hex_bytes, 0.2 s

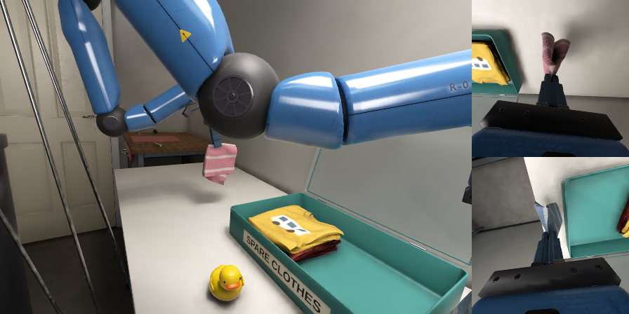R 332 168 226, 7 100 4, -50 0 87, 3. L -61 139 812, 22 97 7, -33 1 94, 3. Base. Camera 1169, 1 22 97, 100 -6 0

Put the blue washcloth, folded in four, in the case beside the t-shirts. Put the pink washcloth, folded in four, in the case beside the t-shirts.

80E7D49157F88527FFF00800800800800800800F20800800800
